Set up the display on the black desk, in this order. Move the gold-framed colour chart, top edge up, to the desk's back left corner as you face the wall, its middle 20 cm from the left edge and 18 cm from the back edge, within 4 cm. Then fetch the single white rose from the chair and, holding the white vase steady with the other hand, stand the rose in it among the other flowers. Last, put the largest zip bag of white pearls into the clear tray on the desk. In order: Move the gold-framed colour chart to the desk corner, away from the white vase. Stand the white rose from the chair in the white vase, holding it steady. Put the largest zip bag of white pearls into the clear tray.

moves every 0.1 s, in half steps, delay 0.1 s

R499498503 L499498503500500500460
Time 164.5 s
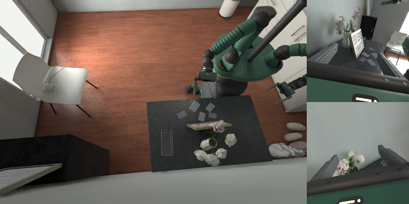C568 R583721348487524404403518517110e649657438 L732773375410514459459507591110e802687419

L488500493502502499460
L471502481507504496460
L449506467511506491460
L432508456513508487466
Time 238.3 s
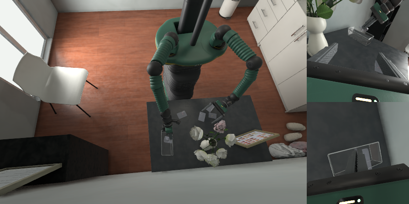C568 R543817302524584451500450414003e506703386 L615806343421527446443500583110e670714409

R501536490
R499548488
R498550487500500500500
R500548486
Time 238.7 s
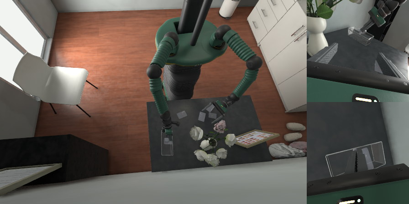C568 R543824300524584451500450413003e506711385 L615806343421527446443500582110e670714409

R499548488500502500500e509568496
R501546490e515562497
R501538490500500500533e513556501
R501520494e507536503
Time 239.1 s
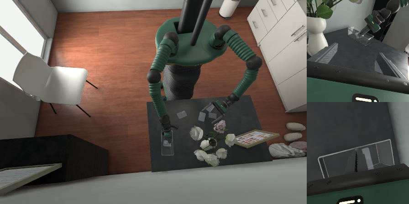C568 R543835296524584452499451413003e506726385 L615806343421527446443500582110e670714409

hold
hold
R501496504
hold
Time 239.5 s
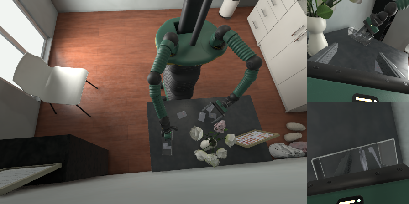C568 R543838296524584452500451413036e507730385 L615806343421527446443500582110e670714409

hold
R501474509
R502450513
R500426522
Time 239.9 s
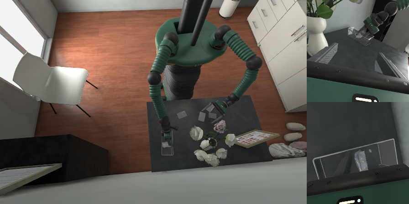C568 R543836296524584452499451413036e507727385 L615806343421527446443500583110e670714409

R502412528
R503406529500500500500
R503410529
R503426522500500500500
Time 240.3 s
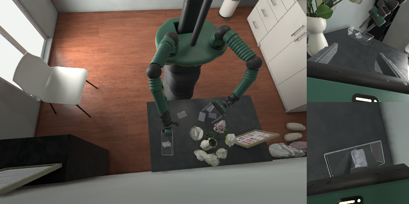C568 R543819301523584451499450413036e506707386 L615806343421527446444500583110e670715409

R502448518
R502472511
hold
hold
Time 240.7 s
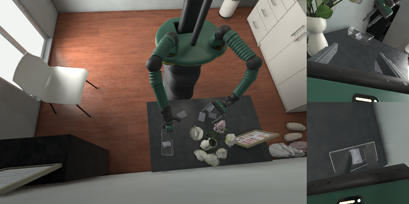C568 R543808304523584451499450414036e505695389 L615806343421527446444500583110e670715409

hold
hold
hold
hold
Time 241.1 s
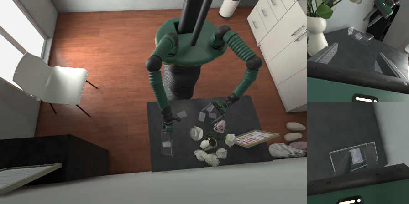C568 R543808304523584451499450413036e504696389 L615806343421527446443500583110e670714409

hold
hold
hold
hold
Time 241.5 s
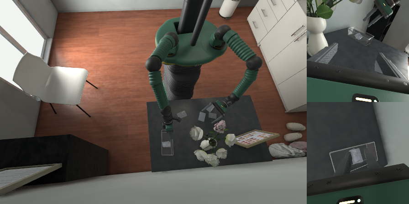C568 R543808304524584451499450413036e504696389 L615806343421527446443500583110e670714409

hold
hold
hold
hold
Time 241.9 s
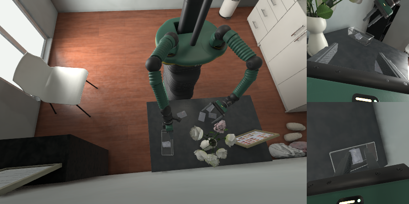C568 R543808304524584451499450413036e504696389 L615806343421527446443500583110e670714409

done
